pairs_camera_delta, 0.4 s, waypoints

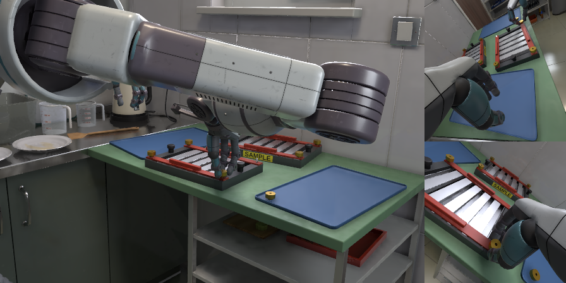R 26 79 1274, -3 96 29, 52 -23 82, 17, tips 21 39 152, 31 77 154, 6 76 153. L -312 -147 1653, -2 96 27, -94 -11 33, 35, tips 21 -30 154, 30 -85 154, 5 -86 154. Base. Camera 477, 2 -96 -27

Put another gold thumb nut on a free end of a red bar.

R: position x=-1 y=+1 z=+1 rotation rx=-0.5 ry=+32.5 rz=+8.4 grip=-14 thumb thumb_x=+4 thumb_y=+20 thumb_z=-7 index index_x=-1 index_y=-15 index_z=-5 middle middle_x=+0 middle_y=-5 middle_z=-2 | L: position x=+0 y=+0 z=+1 grip=-1 index index_x=+0 index_y=+1 index_z=+0 middle middle_x=+0 middle_y=+1 middle_z=+0 | base forward=+0 left=+0 turn_left=+0.0
